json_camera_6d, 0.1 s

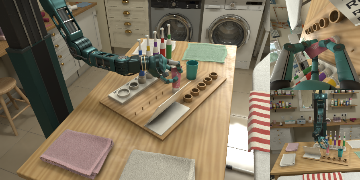R 182 -74 977, 81 26 53, -58 45 68, 25, tips 0 -20 153, 18 10 153, -19 11 153. Base. Camera 635, -8 -81 -58
{"arm": {"position": [0.182, -0.074, 0.977], "rotation": [0.066, 0.855, -0.514, -0.583, 0.451, 0.676], "gripper": 0.025, "thumb": [0.000, -0.020, 0.153], "index": [0.018, 0.010, 0.153], "middle": [-0.019, 0.011, 0.153]}, "base": [0.000, 0.000, 0.000]}

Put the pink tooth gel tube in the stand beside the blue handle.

{"arm": {"position": [0.182, -0.074, 0.977], "rotation": [0.066, 0.856, -0.514, -0.583, 0.451, 0.676], "gripper": 0.015, "thumb": [0.000, -0.015, 0.153], "index": [0.012, 0.007, 0.152], "middle": [-0.015, 0.008, 0.153]}, "base": [0.000, 0.000, 0.000]}
